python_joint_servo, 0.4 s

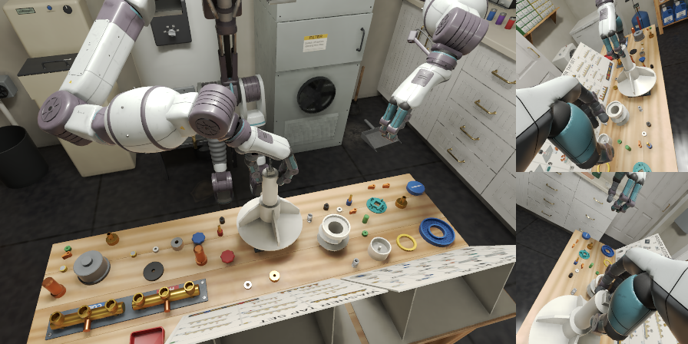R joints 57 36 -55 112 74 -72 -18, 556 7 263, -1 1 -100, 18 98 1, 32, tips 22 31 153, 34 84 155, 9 83 155. L joints 47 80 -42 117 100 -58 -30, 527 359 330, 0 0 -100, -53 85 0, 39, tips 21 -28 153, 34 -87 155, 9 -88 154. Torso joints 564. Camera 1079 -138 835, -68 15 -72, 23 97 -2
right.servo_j([0.992, 0.635, -0.961, 1.957, 1.294, -1.256, -0.317])
right.gripper.move(0.032)
right.move_thumb(0.022, 0.031, 0.153)
right.move_index(0.034, 0.084, 0.155)
right.move_middle(0.009, 0.083, 0.155)
left.servo_j([0.819, 1.399, -0.736, 2.035, 1.739, -1.015, -0.528])
left.gripper.move(0.039)
left.move_thumb(0.021, -0.028, 0.153)
left.move_index(0.034, -0.087, 0.155)
left.move_middle(0.009, -0.088, 0.154)
torso.move(0.564)

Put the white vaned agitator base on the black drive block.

right.servo_j([0.981, 0.636, -0.965, 1.953, 1.286, -1.245, -0.325])
right.gripper.move(0.018)
right.move_thumb(0.024, 0.065, 0.142)
right.move_index(0.031, 0.066, 0.150)
right.move_middle(0.008, 0.067, 0.148)
left.servo_j([0.818, 1.400, -0.736, 2.036, 1.739, -1.014, -0.528])
left.move_thumb(0.022, -0.028, 0.153)
left.move_index(0.033, -0.087, 0.155)
